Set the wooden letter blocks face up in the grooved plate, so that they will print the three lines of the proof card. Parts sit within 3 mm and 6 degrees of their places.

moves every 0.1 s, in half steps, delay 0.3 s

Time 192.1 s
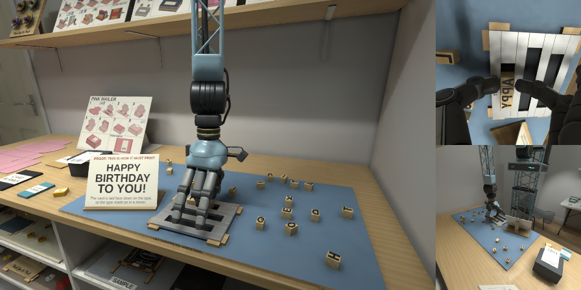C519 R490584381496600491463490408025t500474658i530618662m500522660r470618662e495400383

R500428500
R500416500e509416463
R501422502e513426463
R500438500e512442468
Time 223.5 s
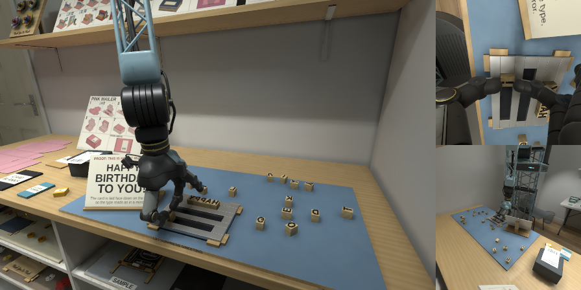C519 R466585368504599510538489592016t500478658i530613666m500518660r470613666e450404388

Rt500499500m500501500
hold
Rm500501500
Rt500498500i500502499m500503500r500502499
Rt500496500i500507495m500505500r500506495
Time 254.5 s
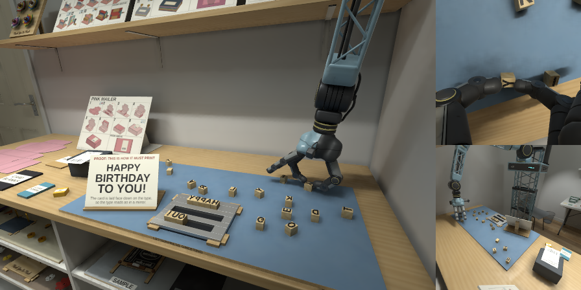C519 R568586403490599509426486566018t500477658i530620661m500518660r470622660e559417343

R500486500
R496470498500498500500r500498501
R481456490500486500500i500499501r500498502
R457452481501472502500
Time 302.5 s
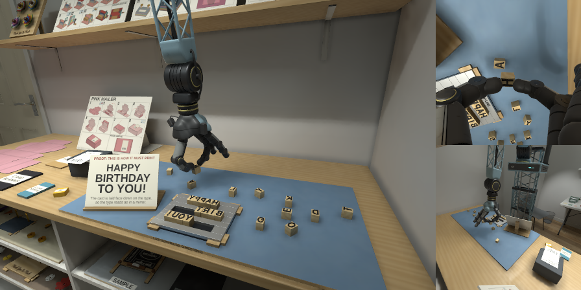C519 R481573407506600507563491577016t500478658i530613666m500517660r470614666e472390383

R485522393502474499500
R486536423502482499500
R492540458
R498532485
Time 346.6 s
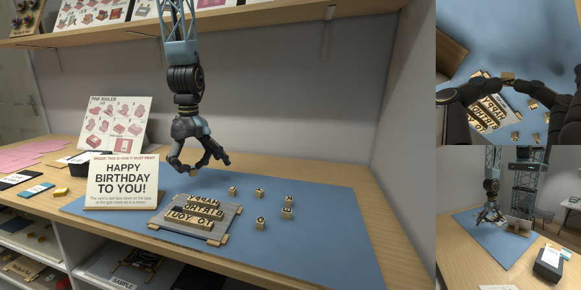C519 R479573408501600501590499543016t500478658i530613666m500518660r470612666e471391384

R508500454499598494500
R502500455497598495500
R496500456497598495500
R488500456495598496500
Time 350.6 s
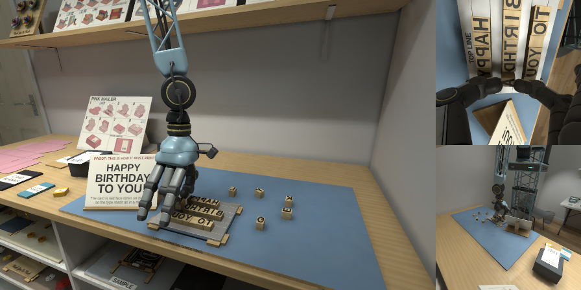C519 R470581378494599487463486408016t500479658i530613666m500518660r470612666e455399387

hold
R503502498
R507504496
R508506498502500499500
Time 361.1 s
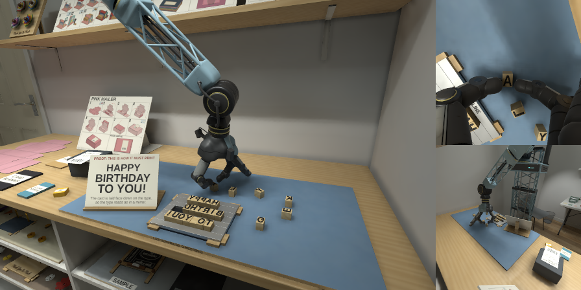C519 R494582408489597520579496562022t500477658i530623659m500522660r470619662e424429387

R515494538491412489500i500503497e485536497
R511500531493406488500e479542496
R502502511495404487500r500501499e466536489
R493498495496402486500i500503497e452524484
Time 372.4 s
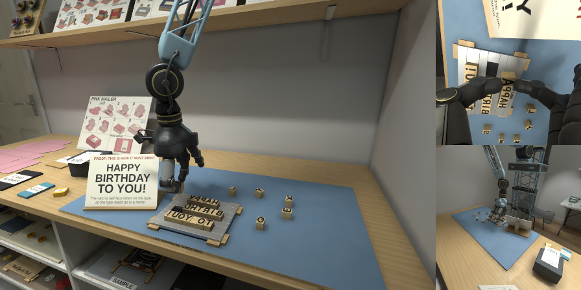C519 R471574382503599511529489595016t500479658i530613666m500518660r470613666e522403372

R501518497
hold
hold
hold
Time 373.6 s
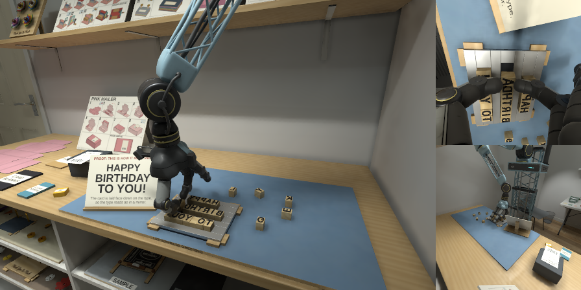C519 R472582377506599514537485591016t500479658i530613666m500518660r470613666e530416370

R503506501490502503500
R502504503487500505500
R503502505487500505500
R502502503490500503500e483484507
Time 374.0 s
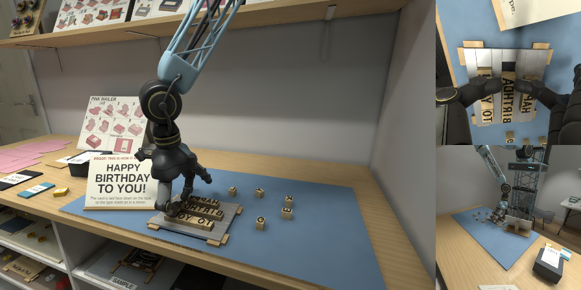C519 R472583376505599511538488592016t500479658i530613666m500519660r470613666e529416371

hold
hold
hold
Rm500497498r500501499
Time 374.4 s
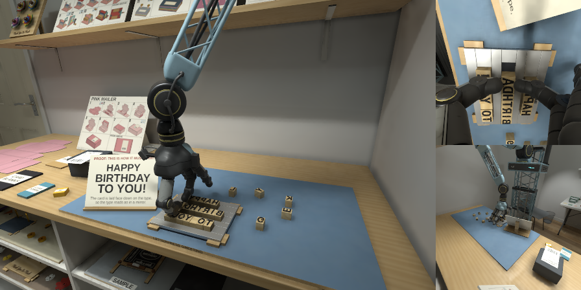C519 R472584377502600505538495592016t500479658i530613666m500519661r470613666e526413372

R500502500t500501500m500499500
Rt500499500m500501500r500500501
hold
Rr500499501
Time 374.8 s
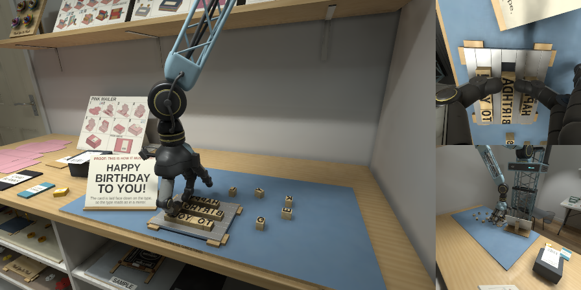C519 R472584377502600505538495592016t500479658i530613666m500518660r470614666e526413373

R500500500t500498500m500502500
Rt500497500m500503500r500501499
Rt500494500m500504500
R500498500t500494500r500502498
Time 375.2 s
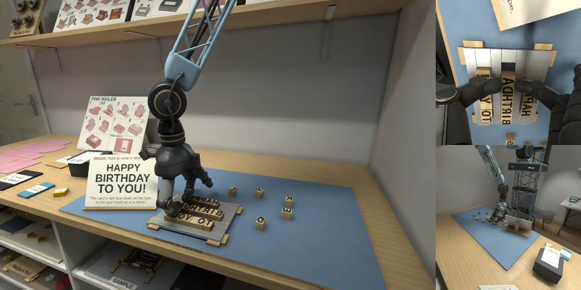C519 R472584377502600505538495592018t500478658i530613666m500520661r470613667e525413373

R500490500r500504497
R508482502500496500500t500496501r500505496
R527474510500486500500t500500501i500505496r500509493
R552476518498472501500t500502500i500508494r500509493
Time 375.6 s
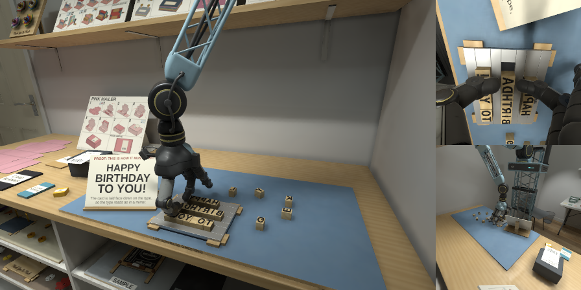C519 R472583377502600505538495592027t500473658i530613666m500523661r470610669e525412372

R581486529497456502500i500509493r500507495
R603496535497446502500i500507494r500505496
R615500540496440500500r500505495
R619500542497438499500i500502498r500506495
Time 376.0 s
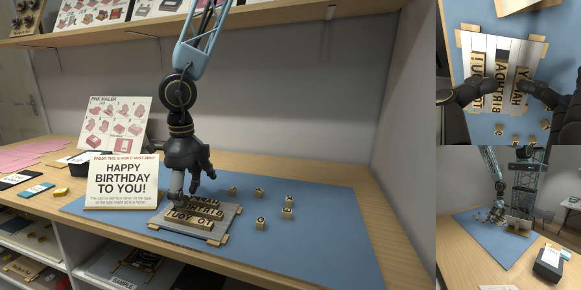C519 R485579381501600504516496599027t500474658i530622660m500524661r470618663e521401372

R620498544497438499500i500504497
R618498541496440498500
R612498539496442498500i500502498r500501499
R595500533498450497500i500501499
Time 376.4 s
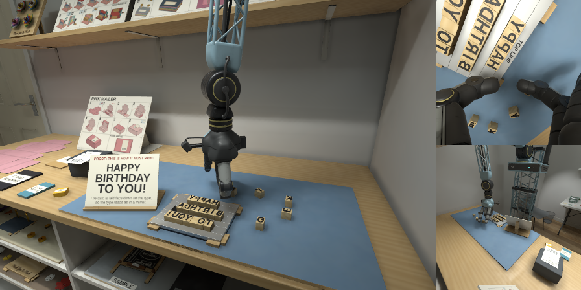C519 R509579390499600502472498596027t500474658i530623658m500524661r470624657e509395375

R569502523498466497500
R540500514499480498500
R516500507
hold
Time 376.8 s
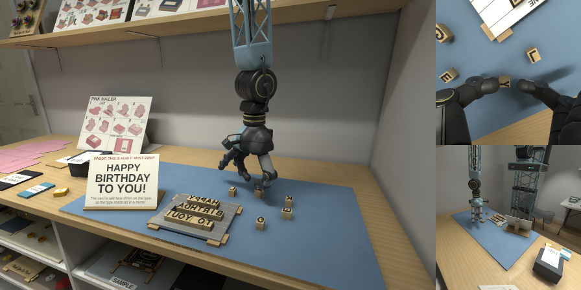C519 R525579395499600500445499583026t500474658i530625657m500524661r470625657e507397377

hold
hold
hold
R500518500
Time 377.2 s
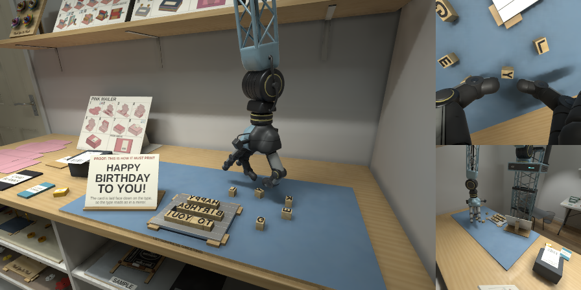C519 R528579396499600500442500581026t500474658i530625657m500524661r470625657e507398377

R499536498
R499538498500502500500
R500526500t500502500m500498499
Rt500505500m500494499
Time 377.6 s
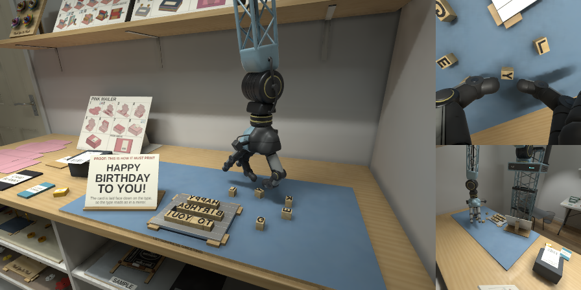C519 R527582396500600500442500581026t500474658i530625657m500524661r470625657e508401378

R499504498
Rt500504500m500495500
Rt500503500m500496500
Rt500498500m500499500
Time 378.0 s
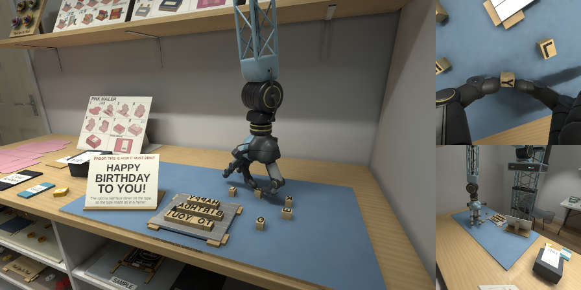C519 R527586396500600500443500582019t500477658i530625657m500519660r470625657e509404379

Rt500500499i500497503m500498499r500497503
Ri500493506r500494505
Rt500502499m500497499
Ri500496503r500496503
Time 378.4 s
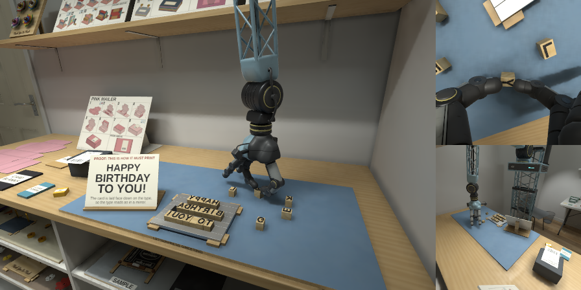C519 R527586396500600500443500582017t500478658i530624657m500517660r470624657e509404379

Ri500496503r500495504
Ri500496503r500495504
Ri500496503
R500496500i500497502
R500480500e488482500
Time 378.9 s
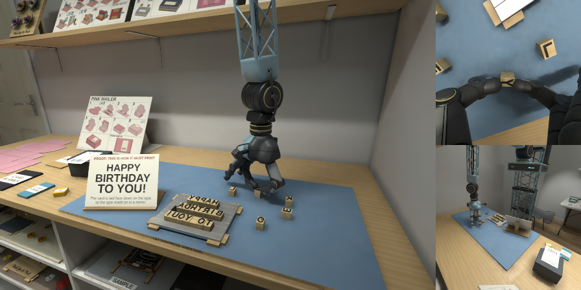C519 R527586396500600500443500582016t500478658i530617663m500517660r470617663e509404379

R497456499e479460496
R489428497500504500500e465434490
R475412493499512498500e446420490
R444426486496528498500e419430500
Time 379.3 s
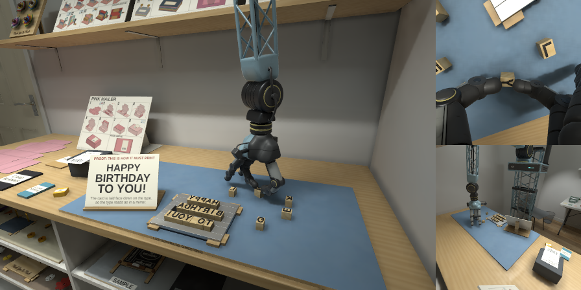C519 R527583396500600500443500582016t500478658i530613666m500517660r470614666e508400378

R409452478495542499500e397452513
R382480471492554498500e379476523
R368494467492562498500e369490525
R363500463490564499500e365498522
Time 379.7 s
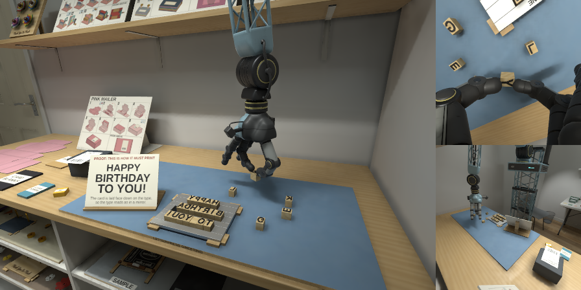C519 R520568394501600499454501589016t500478658i530613666m500517660r470614666e494386377

R362502464490564499500e366500515
R367508466491562501500e380508511
R375522468492558502500
R402546473495546503500
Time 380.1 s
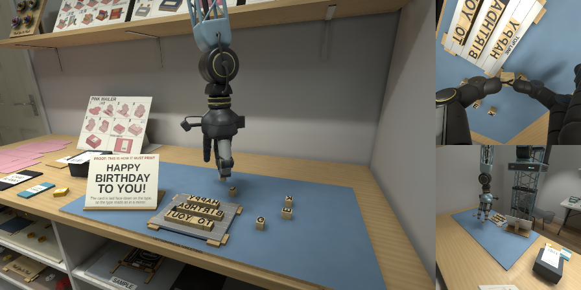C519 R493566387500600494496506600016t500478658i530613666m500517660r470614666e469384381

R432566482495532503500
R466564489497518502500
R486546496
R497522499
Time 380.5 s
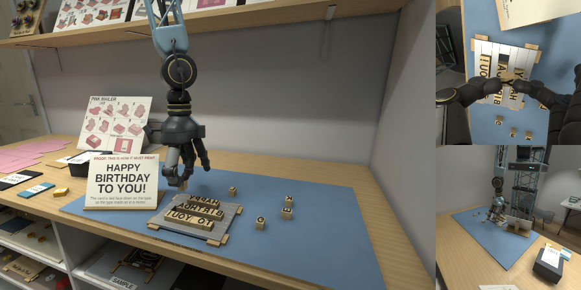C519 R470573381497599490533511594016t500478658i530613666m500517660r470614666e457392385

hold
hold
hold
hold
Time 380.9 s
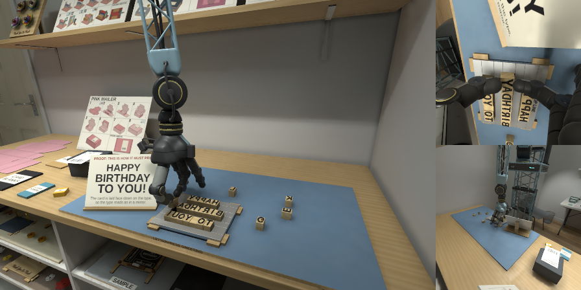C519 R467581380496599489538512592016t500478658i530613666m500517660r470614666e460397387

hold
R502500499
R505502497e512502500
R510504497e519504501
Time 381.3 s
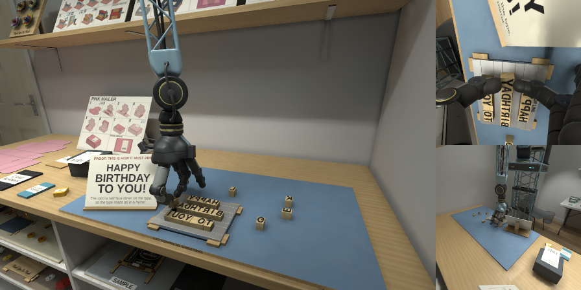C519 R467581380495599489538512592016t500478658i530613666m500517660r470614666e461397387

R508506498e517506502
R504506500e510506501
R501506502e501506502
R502506499e514506501
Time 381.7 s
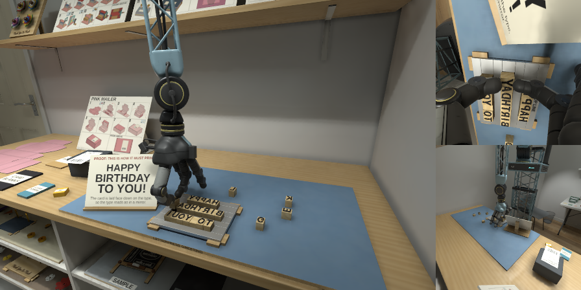C519 R468582380495599489538512592016t500478658i530613666m500517660r470614666e464398387

R501508490502500499500e564506498
R500508488505500497500e609508493
R502500499500500500500e496500500
Rr500499500e454500504
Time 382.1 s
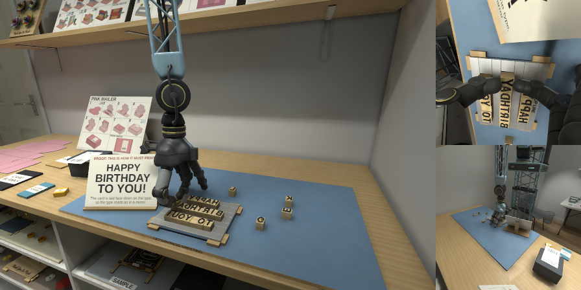C519 R468583380496599489537512592016t500478658i530613666m500517660r470614666e469399387

hold
hold
hold
hold
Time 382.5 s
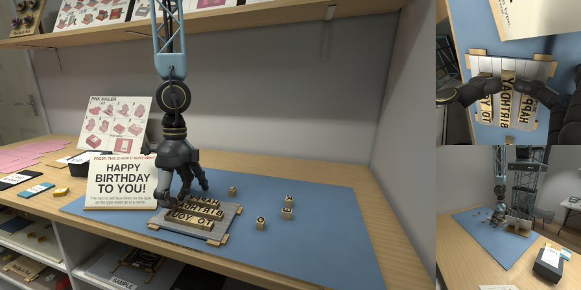C519 R468583379496599489537511592017t500478658i530613666m500518660r470613666e468399387

hold
hold
hold
hold
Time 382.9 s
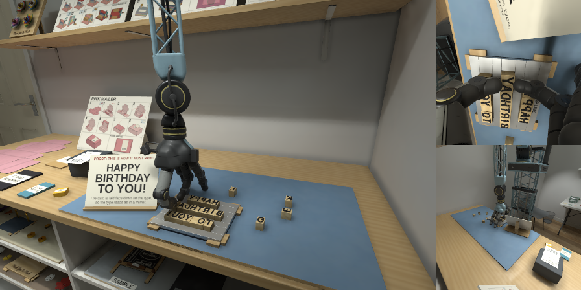C519 R468583379496599489537512592016t500478658i530613666m500518660r470613666e468399387

hold
hold
hold
R502500499
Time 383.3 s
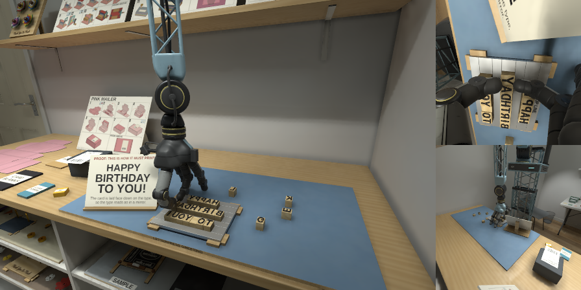C519 R468583379496599489538512592016t500478658i530613666m500518660r470613666e468399387

hold
R503500498
hold
R501502497
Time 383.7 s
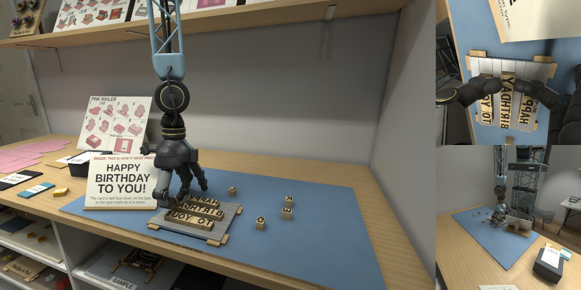C519 R468583379496599489537512592016t500478658i530613666m500518660r470613666e468399387

hold
R499502498
hold
hold
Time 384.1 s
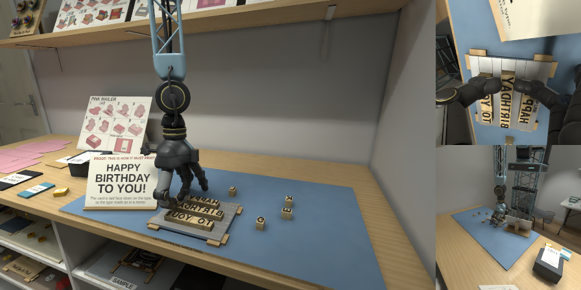C519 R469584379496599489538512592016t500478658i530613666m500518660r470613666e470399387

Rm500497499
R500502500t500501500m500499500
Rt500499500m500500501
Rm500501500
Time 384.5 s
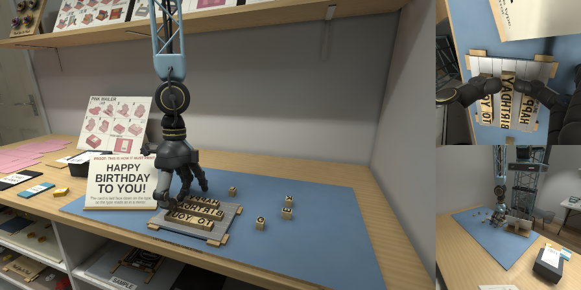C519 R469584379496599489538512592017t500478658i530613666m500518660r470613666e470399387

hold
Rt500498500i500502499m500503500r500502499
Rt500496500i500507495m500505500r500507495
Rt500497500i500508494r500509494
